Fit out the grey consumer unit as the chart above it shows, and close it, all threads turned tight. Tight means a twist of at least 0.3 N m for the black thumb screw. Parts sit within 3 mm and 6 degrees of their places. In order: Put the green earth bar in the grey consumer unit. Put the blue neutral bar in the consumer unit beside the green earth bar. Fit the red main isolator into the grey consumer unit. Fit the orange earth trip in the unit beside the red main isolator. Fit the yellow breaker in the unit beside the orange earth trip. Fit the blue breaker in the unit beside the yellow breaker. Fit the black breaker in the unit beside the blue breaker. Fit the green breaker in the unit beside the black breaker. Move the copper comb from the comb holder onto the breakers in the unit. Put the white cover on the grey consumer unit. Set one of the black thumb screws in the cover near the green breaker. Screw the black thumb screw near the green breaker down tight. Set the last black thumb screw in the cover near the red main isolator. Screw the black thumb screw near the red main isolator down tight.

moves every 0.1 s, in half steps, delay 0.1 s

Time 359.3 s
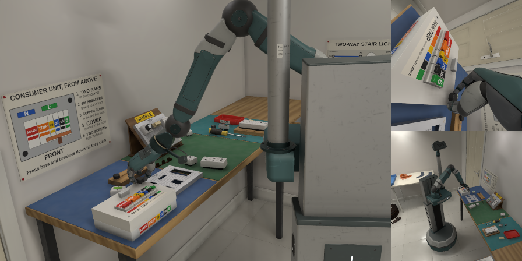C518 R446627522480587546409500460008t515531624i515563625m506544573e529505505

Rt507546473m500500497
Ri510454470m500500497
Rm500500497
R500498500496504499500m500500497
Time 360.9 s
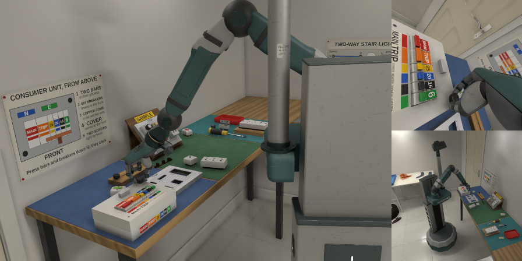C518 R446627522499598518400500495007t510531623i517563625m506545563e529505506

R499498510484522500500t515546472i509455471
R499498510488516500500
R501498508t517546471
R501498508498504500500
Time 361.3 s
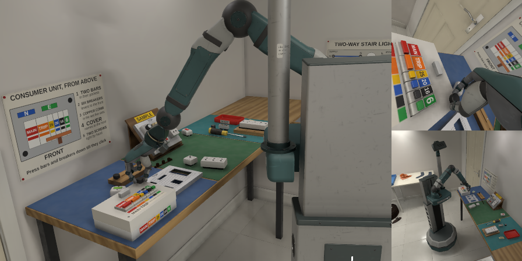C518 R446627521501600509400500508007t508532623i517562625m506545563e529506507

hold
Rt519546471
R501498508496508499500
R501498510488518502500
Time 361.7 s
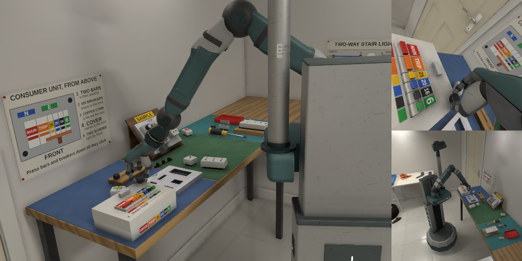C518 R446626521500600507401500511006t508532623i517563625m506545563e529506507

R502498512482528503500
R502498512478530503500t520546471i509456472
R504498512484524502500
R503498508492512501500t521546471
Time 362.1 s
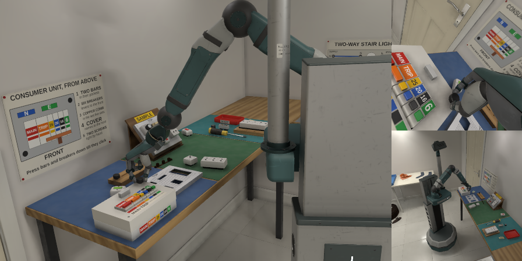C518 R446626522498600495404500529006t508533623i517563625m506545563e529506508

hold
Rt522546470
hold
R503500508494508503500
R503500510489520506500
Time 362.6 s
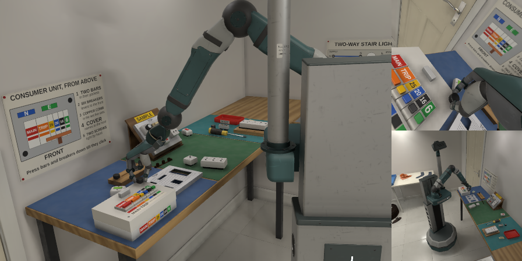C518 R446626522498600494405500530006t508533623i517563625m506545563e530506508

R505500509483526507500
R505500509481528507500
R505500509485522506500
R503500508493512505500
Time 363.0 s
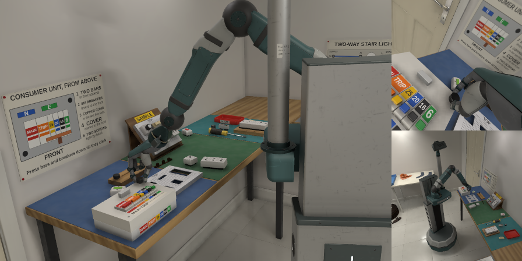C518 R446626522491598483411500546006t508533623i517563625m506545563e530505509

hold
hold
R503500508492512503500
R505500509485522508500
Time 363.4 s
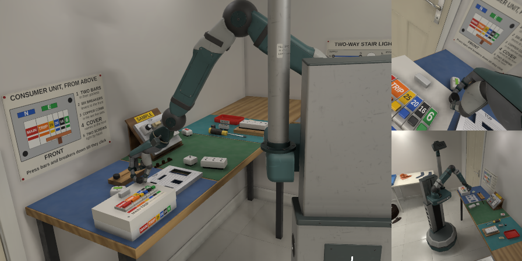C518 R446626522489598481413500549006t508533623i517563625m506545563e530505509

R505500509482526513500
R505500509484526512500
R505500507489516508500
hold
